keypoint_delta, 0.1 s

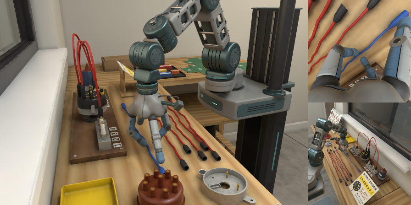R -23 395 699, 0 100 0, -96 0 -27, 15, tips 0 -19 155, 121 0 141, 0 16 154, -120 0 142. Base. Camera 1283, -1 36 93, 100 2 0

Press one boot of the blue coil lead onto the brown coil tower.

R500500500509500503490500498t500496502i503500497m500507504r496500496 B500500500
